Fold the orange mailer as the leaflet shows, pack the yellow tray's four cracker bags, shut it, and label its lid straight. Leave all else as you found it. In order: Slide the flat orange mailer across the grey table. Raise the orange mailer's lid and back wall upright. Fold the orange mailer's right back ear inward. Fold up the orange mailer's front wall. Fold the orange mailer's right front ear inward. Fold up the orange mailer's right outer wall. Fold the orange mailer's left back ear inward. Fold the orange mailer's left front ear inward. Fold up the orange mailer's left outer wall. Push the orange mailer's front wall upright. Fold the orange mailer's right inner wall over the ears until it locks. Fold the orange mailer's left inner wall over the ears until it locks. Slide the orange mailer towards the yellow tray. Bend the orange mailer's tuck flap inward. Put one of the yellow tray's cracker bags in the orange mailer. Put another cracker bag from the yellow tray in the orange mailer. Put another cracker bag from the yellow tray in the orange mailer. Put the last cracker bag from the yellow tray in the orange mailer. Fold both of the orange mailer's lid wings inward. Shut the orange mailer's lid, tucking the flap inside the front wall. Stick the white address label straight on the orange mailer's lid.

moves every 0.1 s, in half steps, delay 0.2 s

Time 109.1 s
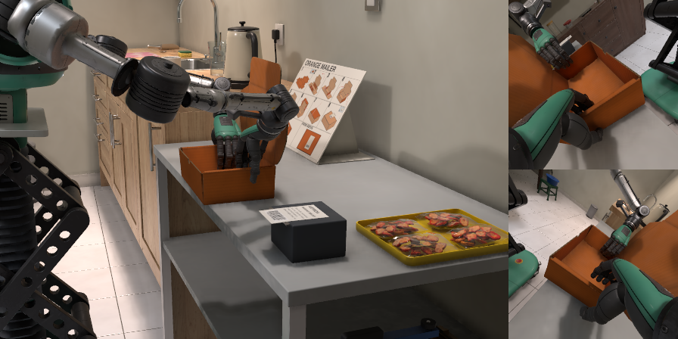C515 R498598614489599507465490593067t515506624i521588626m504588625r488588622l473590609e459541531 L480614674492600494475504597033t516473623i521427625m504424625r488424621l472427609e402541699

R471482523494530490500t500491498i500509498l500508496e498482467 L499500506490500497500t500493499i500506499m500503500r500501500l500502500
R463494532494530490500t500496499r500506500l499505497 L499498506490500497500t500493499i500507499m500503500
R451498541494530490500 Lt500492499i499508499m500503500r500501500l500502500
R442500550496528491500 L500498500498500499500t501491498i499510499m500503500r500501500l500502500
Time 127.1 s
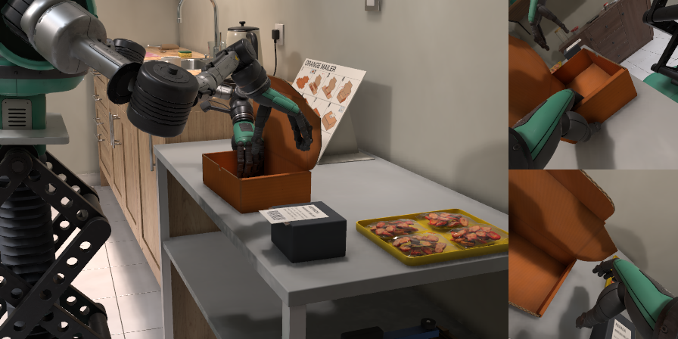C515 R518579583499600500593501538092t515493624i521600625m504600625r488601621l472598606e468539492 L496615658494599486476512596003t515461624i521442625m504444625r488446621l473446609e419542681

B515468499
B509480499
hold
hold
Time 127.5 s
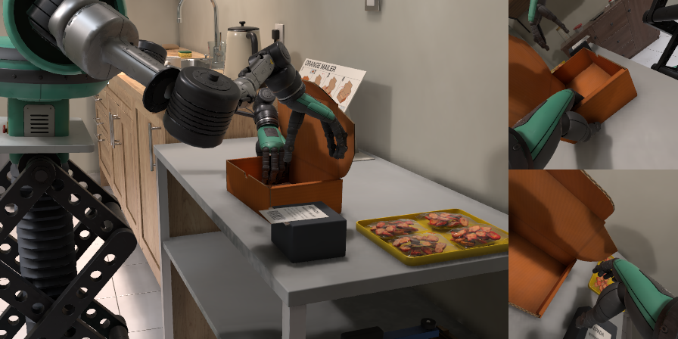C515 R533579567499600500593501538092t515493624i521600625m504600625r488601621l472598606e483539477 L511615643494599486476512596003t515461624i521442625m504444625r488446621l473446609e434542666

hold
hold
Li499518492
hold
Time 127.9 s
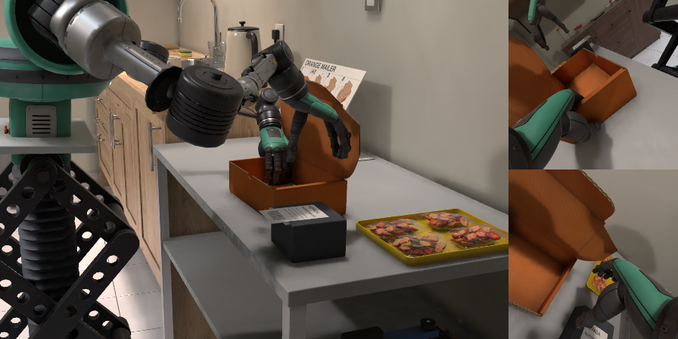C515 R533578567499600500593501538092t515493624i521600625m504600625r488601621l472598606e484539476 L511615642494599486476513596003t515461624i521442625m504444625r488446621l473446609e435542664

hold
hold
hold
hold
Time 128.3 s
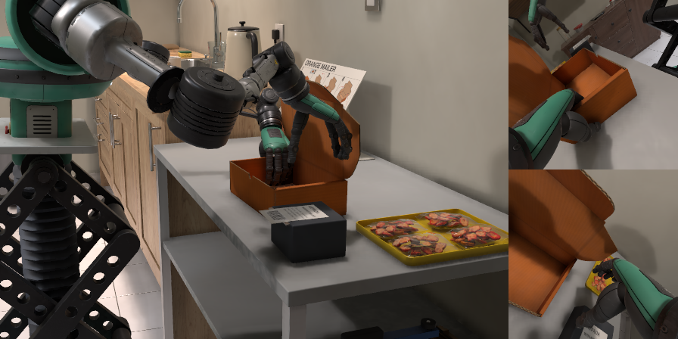C515 R534579566499600500593501538092t515493624i521600625m504600625r488601621l472598606e484539476 L512615641494599486476512596003t515461624i520442625m504444625r488446621l473446609e435542664

R529508466 Lt499482493i500512495m501504498r501502499
R557518436500502500500 Lt500496499i500503499m500501500r500501500
R575526432501504498500 Lt500501500i500499500m500499500r500499500l500499500
R583528446 Lt500501500i500499500m500498500r500498500l500498500
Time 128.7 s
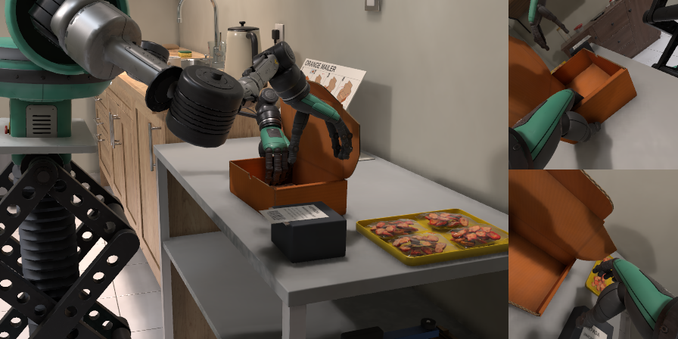C515 R536579564499600500593501538092t515493624i521600625m504600625r488601621l472598606e483538474 L512615642494599486476512596004t515461624i520442625m504443625r488446621l473446609e435542664

R589532465501504498500 Lt500501500i500498500m500498500r500498500l500497500
R594534484501506498500 Lt500502500i500498500m500497500r500497500l500497500
R596536501 Lt500508500i500493500m500494500r500492500l499491500
R589534509498504499500 L498492499t499513500i500487500m500489500r500490500l500488500
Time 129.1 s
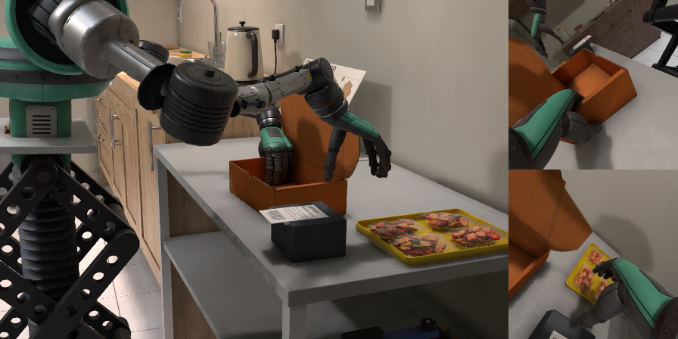C515 R553586552500600500594500535092t515493624i521600625m504600625r488601621l472598606e482537472 L512615642494599486476512596008t515464624i520439625m504441625r488444621l473444609e435542664

R554520510 L490456494i501490500r500491500
R518506505 L477418492t500506500i501497500r500492500l500491500
L463400497
L455404507t500499500i500503500m500501500r500498500l500498500
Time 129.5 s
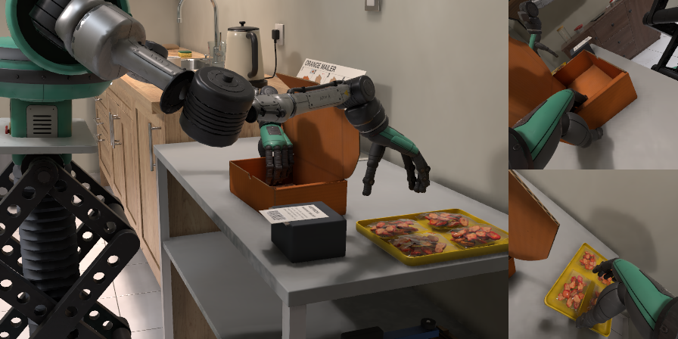C515 R571593553499600500594501533092t515493624i521600625m504600625r488601621l472598606e488540484 L511611641494599486476512596030t515475624i520428625m504431625r488434621l473433609e433541667

L462424518496492502500t500499500m500501500e451466541
L474444526491484504500
L485462526487478506500
L493478521486472508500
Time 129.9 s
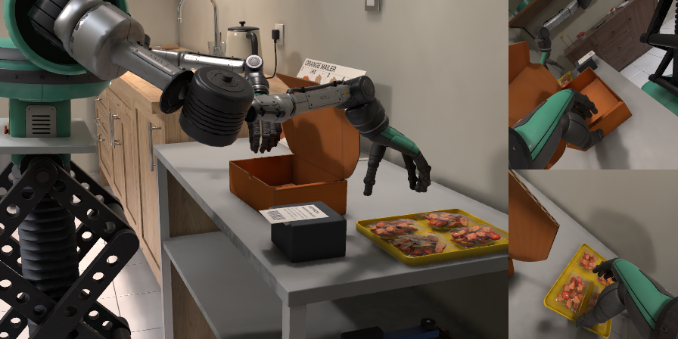C515 R571592553500600500594500533092t515493624i521600625m504600625r488601621l472598606e488540484 L503592643495599486473512596030t515476624i521430625m504431625r488430621l473428609e421534678

L496484519484468507500
L495484518485468505500
L496484519485468505500
L496486519485468505500
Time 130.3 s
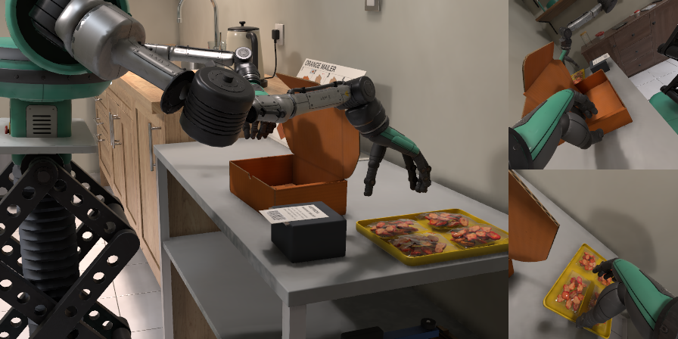C515 R571593553500600500594500533092t515493624i521600625m504600625r488601621l472598606e488540484 L501586647494597475454520587030t515475624i521431625m504431625r488430621l473428609e414532682

L498488520485468505500
L498488520484468507500
L498486520484468507500
L496488519487468506500
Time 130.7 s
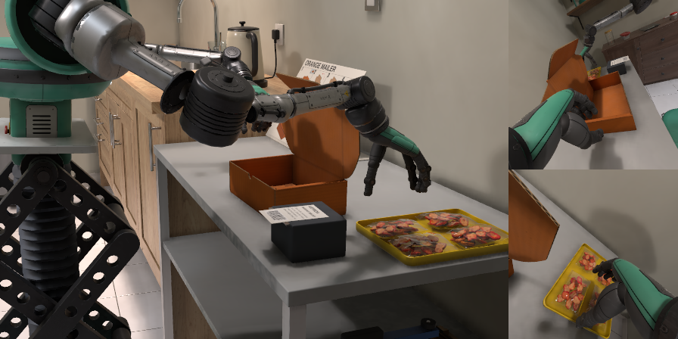C515 R571593553500600500594500533092t515493624i521600625m504600625r488601621l472598606e488540484 L500582651497593463434526570030t515475624i521431625m504431625r488430621l473428609e406531684

L496490519487468506500
L498490520485468505500
L500490521485468505500e471482507
L501490519485468505500
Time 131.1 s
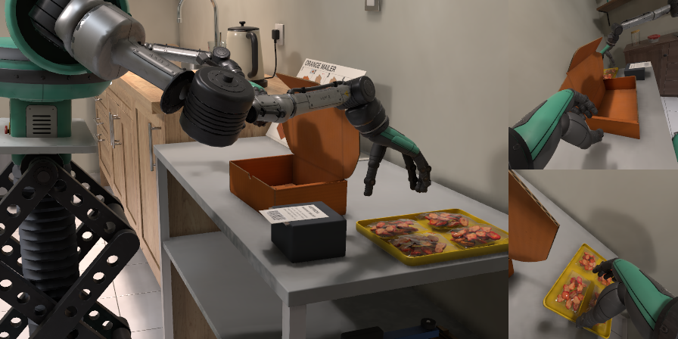C515 R571593553500600500594500533092t515493624i521600625m504600625r488601621l472598606e488540484 L500580655502588453418528549030t515475624i521431625m504431625r488430621l473428609e399529686

L501490519485468505500
L499490518485468505500
L500490516485468505500
L500490516487468506500
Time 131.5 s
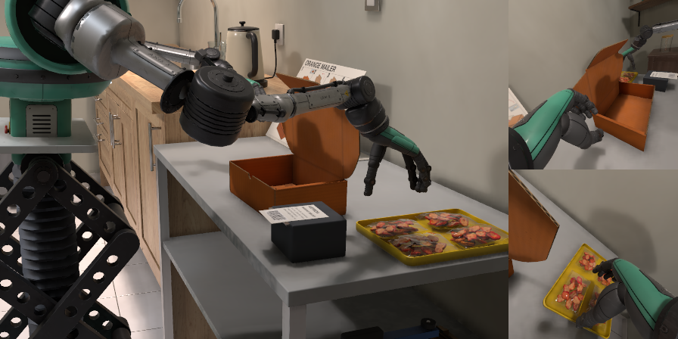C515 R571593553500600500594500533092t515493624i521600625m504600625r488601621l472598606e488540484 L501577659511583445407528524030t515475624i521431625m504431625r488430621l473428609e393526687

L502490517487468506500
L503490515485468505500
L504492514484468507500
L504492514484468507500
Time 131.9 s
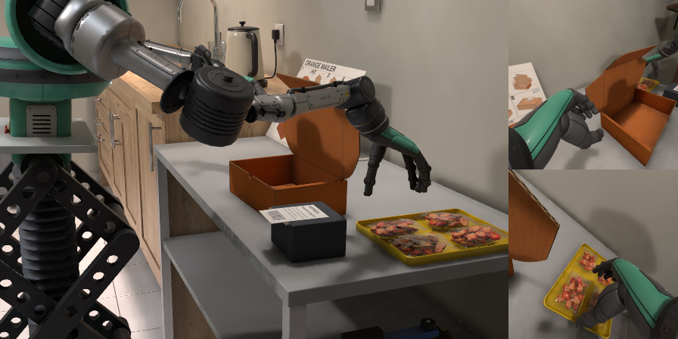C515 R571593553500600500594500533092t515493624i521600625m504600625r488601621l472598606e488540484 L501575663521578441403525498030t515475624i521431625m504431625r488430621l473428609e387522688

L506492513485468505500
L506492513487468506500
L506492510487468506500
L506490510485468505500
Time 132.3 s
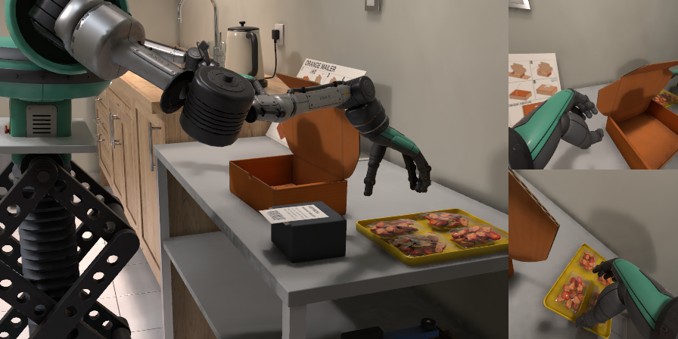C515 R571593553500600500594500533092t515493624i521600625m504600625r488601621l472598606e488540484 L503573665532572439406518472030t515475624i521431625m504431625r488430621l473428609e384519688

L507492508485470505500
L508492507487474506500
L510492503487474506500
L511490504485470505500
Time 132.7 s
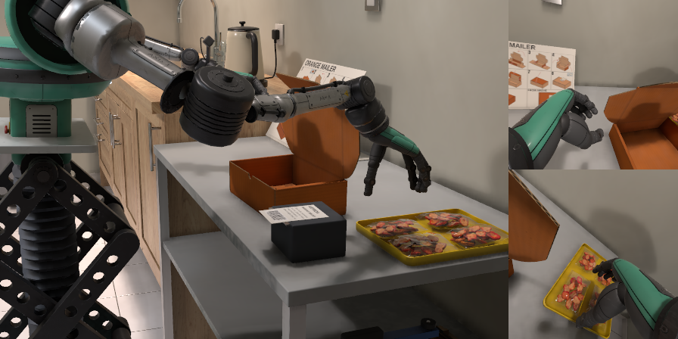C515 R571593553500600500594500533092t515493624i521600625m504600625r488601621l472598606e488540484 L505571668543568440414510450030t515475624i521431625m504431625r488430621l473428609e383515688

L533484512488474505500
L569478521495486502500
L571480517
L539490508
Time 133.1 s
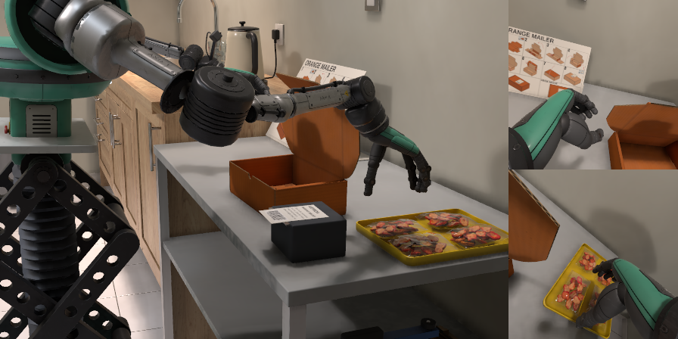C515 R571592553500600500594500533092t515493624i521600625m504600625r488601621l472598606e488540484 L509569669551565443425501433030t515475624i521431625m504431625r488430621l473428609e384516688

hold
L497496501
hold
hold
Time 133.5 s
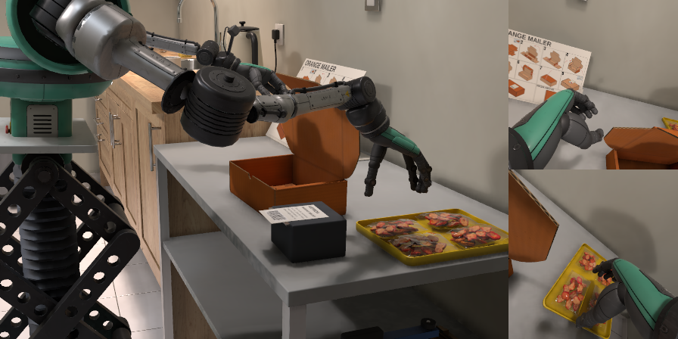C515 R571593553500600500594500533092t515493624i521600625m504600625r488601621l472598606e488540484 L519567671552564444427500432030t515475624i521431625m504431625r488430621l473428609e392520688

hold
R503498499
hold
R500498500
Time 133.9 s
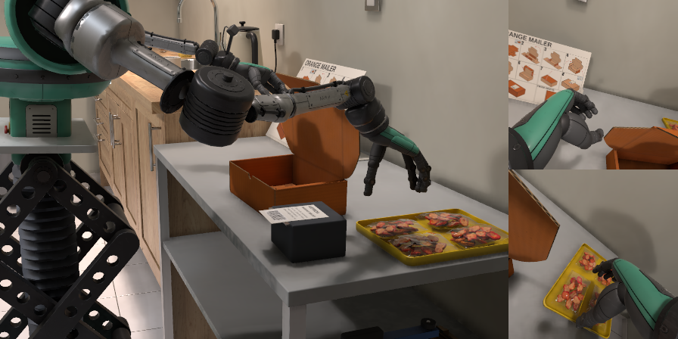C515 R571593553500600500594500533092t515493624i521600625m504600625r488601621l472598606e488540484 L519566671552564444427500432030t515475624i521431625m504431625r488430621l473428609e392520688

hold
hold
R506536513e505506516
R509570524500502500500
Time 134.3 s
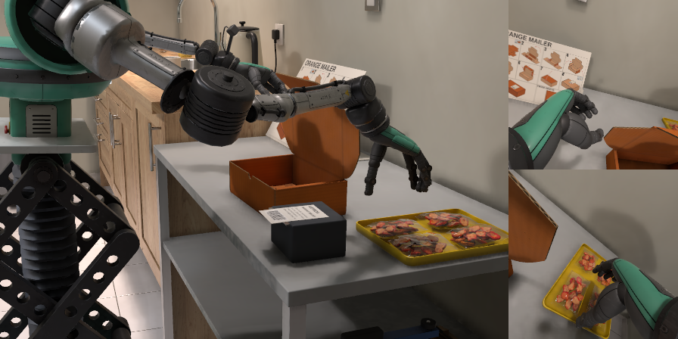C515 R571592553500600500594500533092t515493624i521600625m504600625r488601621l472598606e488540484 L519566671552564444427500432030t515475624i521431625m504431625r488430621l473428609e392520688

R508586518
R503584506t500504500i500498500m500497500r500497500l500496502
R500564500t500509500i500492500m500491500r500491500l500492503
R498538499t500513500i500489500m500488500r500487500l500488503
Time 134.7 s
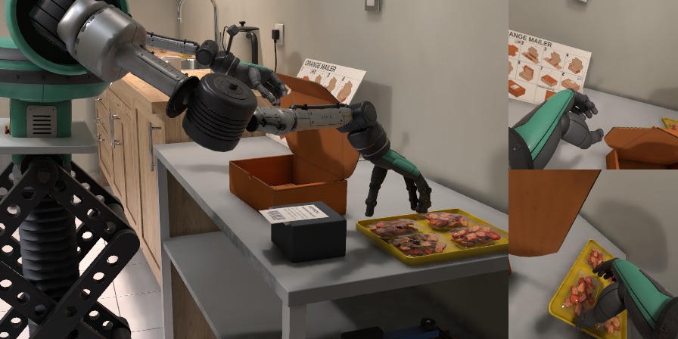C515 R573607556499600500595501532092t515493624i521600626m504600625r488601621l472598606e488544490 L519566672552564444427500432030t515475624i521431625m504431625r488430621l473428609e392520688

R497520498t500514500i500489499m500488500r500488500l500490502
Rt501515501i500489500m500488500r500488500l500489500
Rt501515501i500488500m500488500r500488500l500488500
Ri500487500m500488500r500488500l500489500
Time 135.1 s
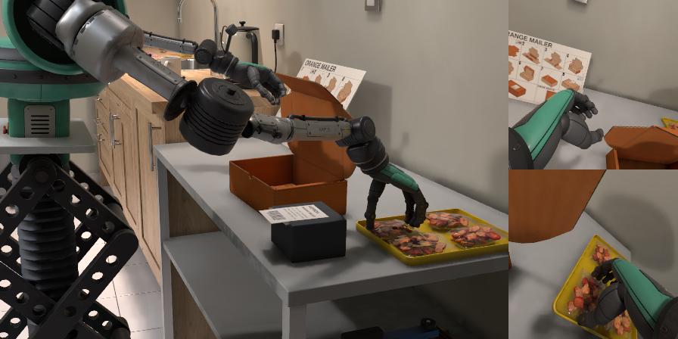C515 R572612556499600500595501532075t514498624i521588625m504588625r488587621l472584609e488546493 L518566671552564444427501432030t515475624i521431625m504431625r488430621l473428609e392520688

Ri500488500m500488500r500488500l500489500
Ri500488500m500488500r500488500l500495500
Ri500489500m500489500r500495500l500495500
Ri500494500m500494500r500495500
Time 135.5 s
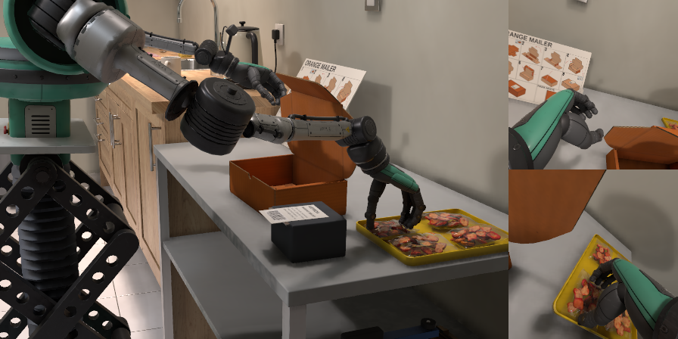C515 R572612556498600499595502532062t513498624i521574625m504574626r488572621l472570609e488546493 L518566671552564444427500432030t515475624i521431625m504431625r488430621l473428609e392520688

Ri500495500m500495500
Rt502506501i500498499m500498499r500493500l500496500
Rt502511501i500495499m500498499
Rt502512501m500498499l500497500
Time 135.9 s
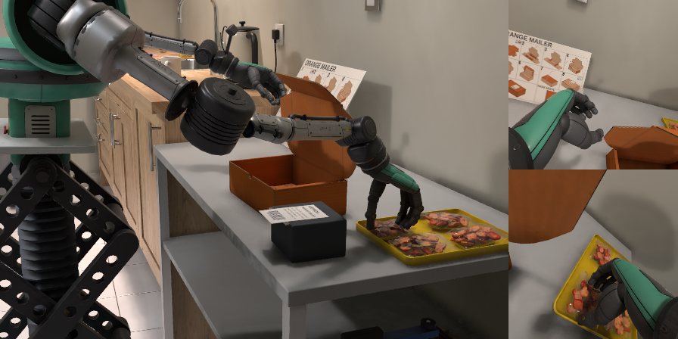C515 R572612556498600499595502532054t513497624i521566626m504566626r488565622l472566609e488546493 L518566671552564444427500432030t515475624i521431625m504431625r488430621l473428609e392520688

hold
hold
hold
hold
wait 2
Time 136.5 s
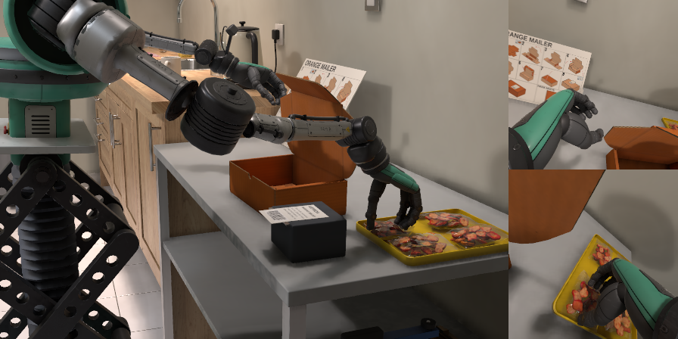C515 R572612556498600499595502532052t514497624i521564625m504565625r488561622l472563609e488546494 L518566671552564444427500432030t515475624i521431625m504431625r488430621l473428609e392520688

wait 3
R502516497
R502500497
R501480498
R501444498t501508500i500496499m500497499r500497500l500497500
R500414500t500508499i500494499m500494499r500495500l500495500
R498402499t500507499i500492499m500493499r500493500l500493500e511466476
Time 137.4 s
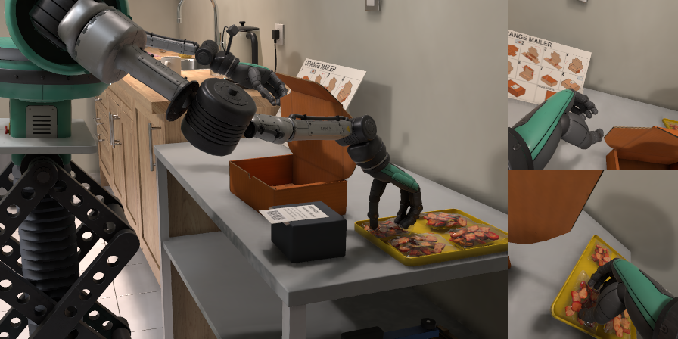C515 R573611556499600499595502532042t515507625i521563625m504565625r488561622l472563609e488546492 L519566671552564444427500432030t515475624i521431625m504431625r488430621l473428609e392520688

R498410499t500507500i500493500m500493500r500493500l500494500e511466481
R500446500t500507500i500507501m500505501r500508500l500509500
Rt499511500i500509501
hold
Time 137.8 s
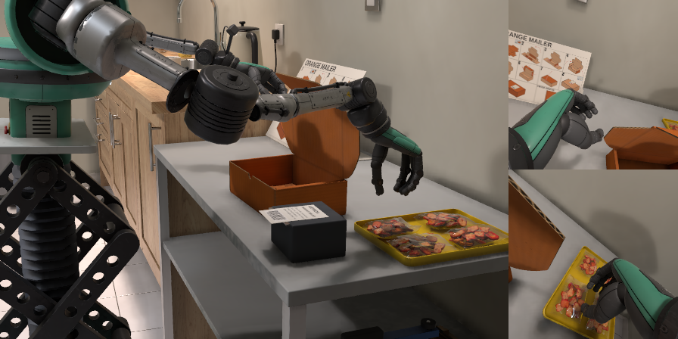C515 R572591556500600500595500532026t516515624i521555624m504558624r488554622l472556609e489539487 L518566671552564444427500432030t515475624i521431625m504431625r488430621l473428609e392520688

Rt500508500r500504500
Rt500504500i500499500m500499500
Rt501507499i500497499
Rt500502500i500501500m499500500
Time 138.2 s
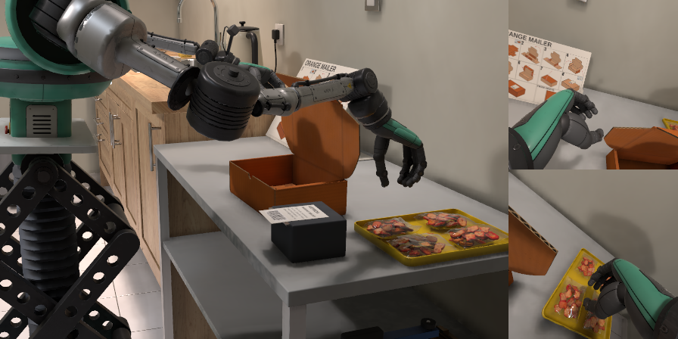C515 R573589556500600500595500532024t515526624i521564625m504564625r488564622l472567609e490539487 L519566671552564444427500432030t515475624i521431625m504431625r488430621l473428609e392520688

Ri500501500m500501500
hold
hold
hold
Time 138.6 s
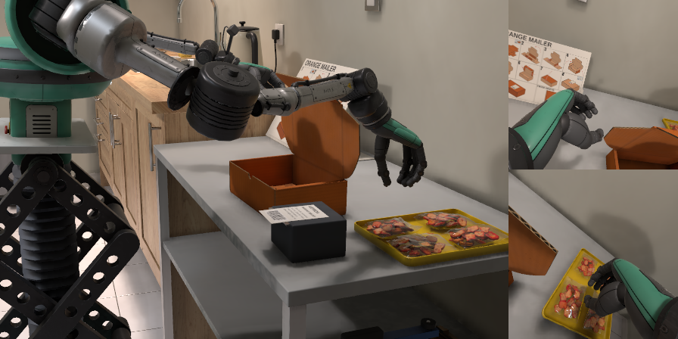C515 R573589556500600500595500532019t515530624i521564625m504564625r488565622l472567609e490539487 L519566671552564444427500432030t515475624i521431625m504431625r488430621l473428609e392520688

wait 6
R498504499t500494500i500506500m500506500r500506500l501506500
R498510499t500488500i500512500m500512500r500510500l501511500
R497512501t500484500i500517500m500514500r500512500l501513500
R497512501t500482500i500518500m500515500r500516500l500517499
R498512499t500482500i500518500m500517500r500515501l500517498
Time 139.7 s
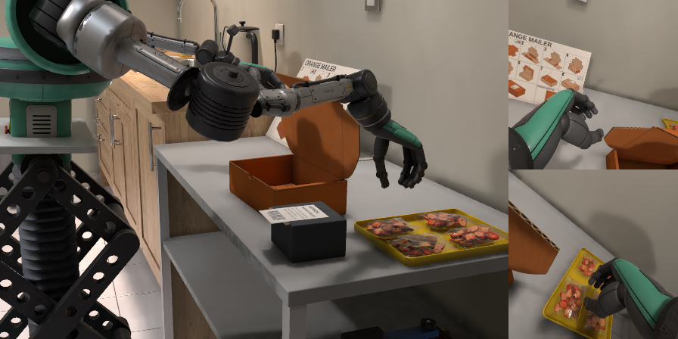C515 R572590556500600500595500532031t515524624i521569625m504570625r488570622l473573610e489539487 L519566671552564444427500432030t515475624i521431625m504431625r488430621l473428609e392520688

R498514499t500482500i500517500m500519500r500518500l499516496
R497512501t500485500i500510500m500516500r500516499l500511496
R499512502i500508500
R499512502i500504500
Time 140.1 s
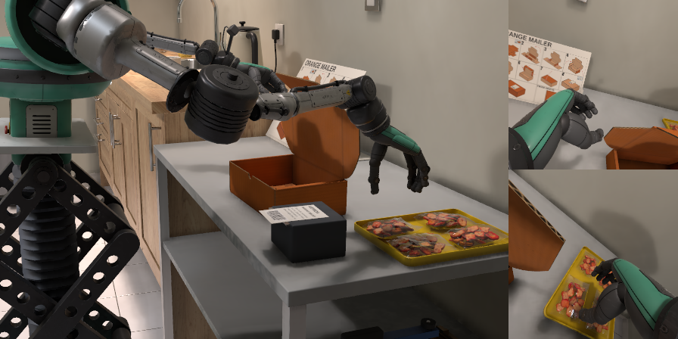C515 R572593556500600500595500532075t515502625i521593625m504591625r488590623l472594607e489540487 L519566671552564444427500432030t515475624i521431625m504431625r488430621l473428609e392520688

R498512499
R498512499
R498512499
R497512501
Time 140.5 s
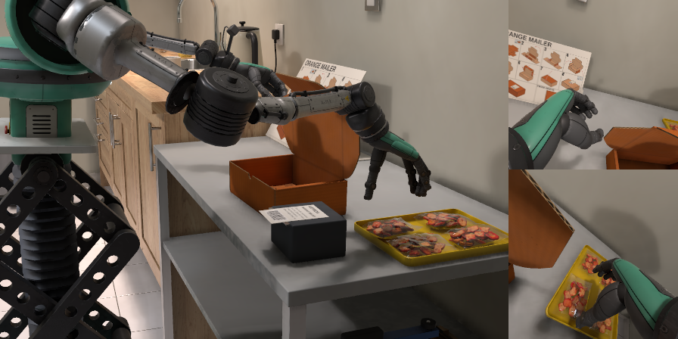C515 R572596556500600500595500532093t515493624i521600625m504600625r487600621l473600605e489541488 L519566671552564444427500432030t515475624i521431625m504431625r488430621l473428609e392520688

R499512502
R499512502
R497512501
R498512499
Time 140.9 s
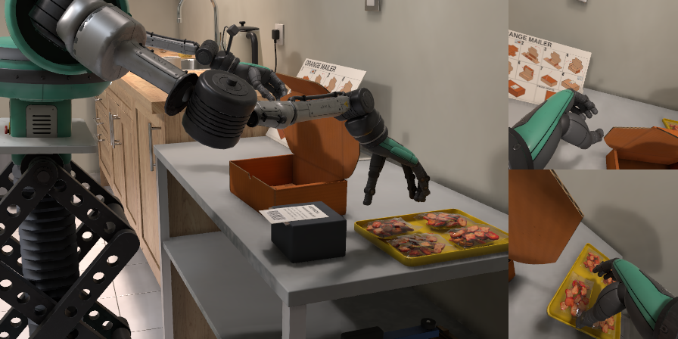C515 R571599556500600500595500532093t515493624i521600625m504601625r487600621l473600605e488542488 L519566671552564444427500432030t515475624i521431625m504431625r488430621l473428609e392520688

R498510499
R499510502500498500500
R499516502
R498540499
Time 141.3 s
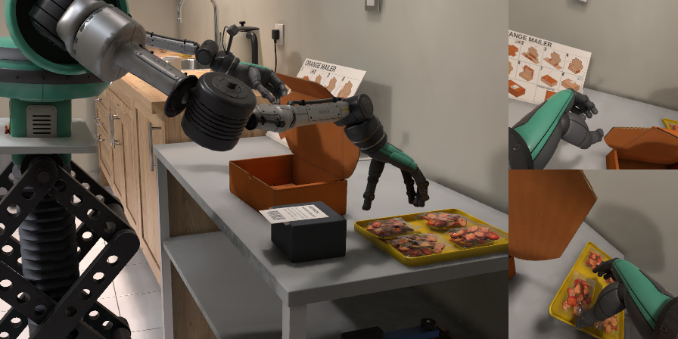C515 R571601556500600500595500532093t515493624i521600625m504601625r487600621l473600605e488543489 L519566671552564444427500432030t515475624i521431625m504431625r488430621l473428609e392520688

R498560499t500502500i500497500m500497500r500497500l500498501
R500554500t500508500i500492500m500492500r500491500l500493503
R500534500t500511500i500488500m500488500r500487500l500490504
R497520498t500513500i500489500m500488500r500487500l500491503
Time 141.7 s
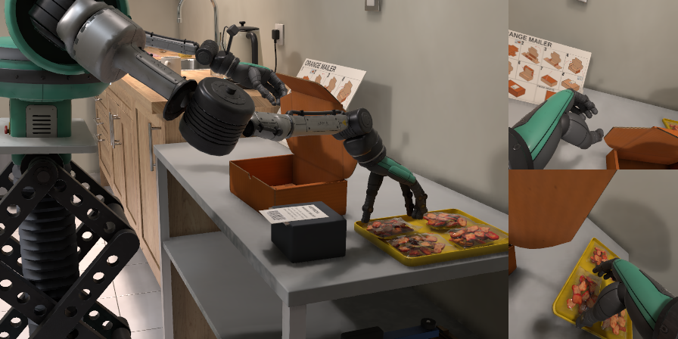C515 R571610557499600500594501533092t515493625i521600625m504600625r487600621l473600605e487546491 L519566671552564444427500432030t515475624i521431625m504431625r488430621l473428609e392520688

Rt501516501i500489500m500488500r500487500l500491502
Rt502515501i500488500m500488500r500488500l500489501
Rt502515501i500489500m500488500r500488500l500488500
Ri500488500m500488500r500488500l500490500
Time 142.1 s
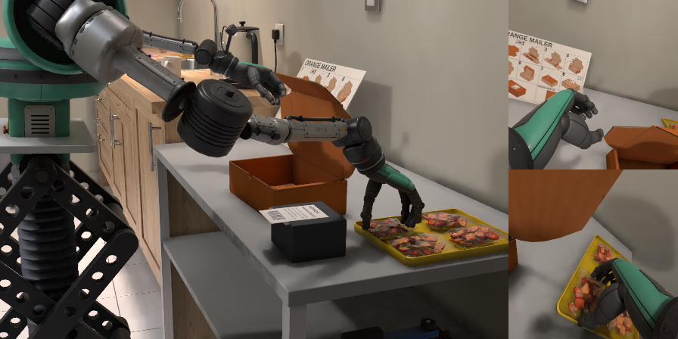C515 R570612557499600500594502533075t513496624i521586626m504586625r488584621l473588609e487546492 L518566671552564444427501432030t515475624i521431625m504431625r488430621l473428609e392520688

Ri500488500m500488500r500488500l500490500
Ri500487500m500487500r500488500l500489500
Ri500487500m500487500r500495500l500489500
Ri500493499m500493499r500495500l500495500
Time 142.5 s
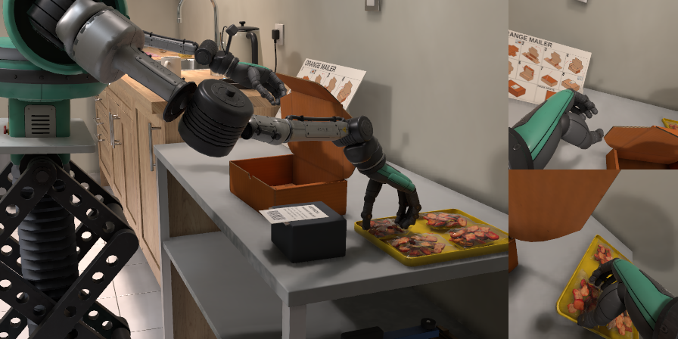C515 R570612557498600499594502533061t514497624i521572626m504572626r488569622l473574610e487546493 L518566671552564444427500432030t515475624i521431625m504431625r488430621l473428609e392520688

Ri500494499m500495499r500497500l500496500
Rt501504501r500495500l500496500
Rt501508501i500495499m500497499r500493500l500493500
Rt502512501i500494498m500497498
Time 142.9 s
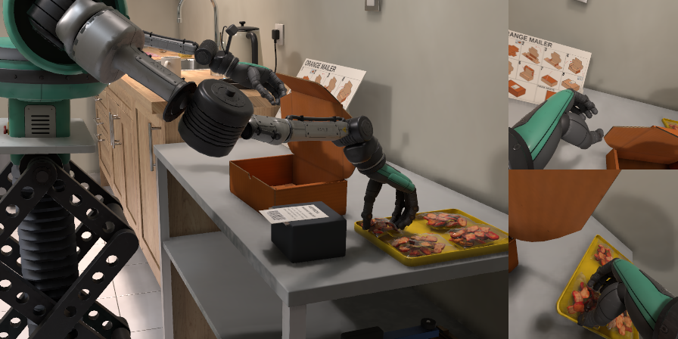C515 R570612557498600499594502533050t514497624i521562626m504562626r488561622l472564610e487546493 L518566671552564444427500432030t515475624i521431625m504431625r488430621l473428609e392520688

Rm500497499
hold
hold
hold
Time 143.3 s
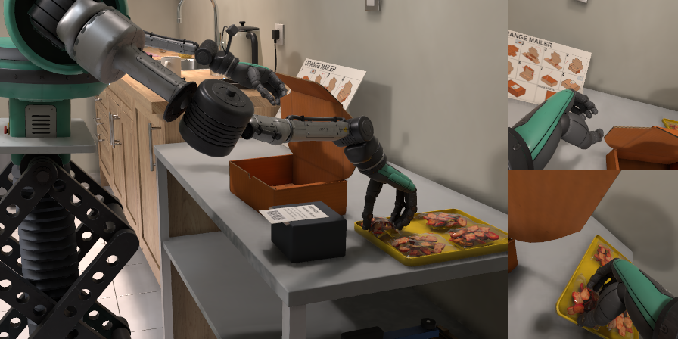C515 R571612557498600499594502533047t514496624i521558624m504559624r487555622l472557610e487546493 L518566671552564444427500432030t515475624i521431625m504431625r488430621l473428609e392520688

hold
hold
R502518497
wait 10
R499518497
R496516495
R494516494
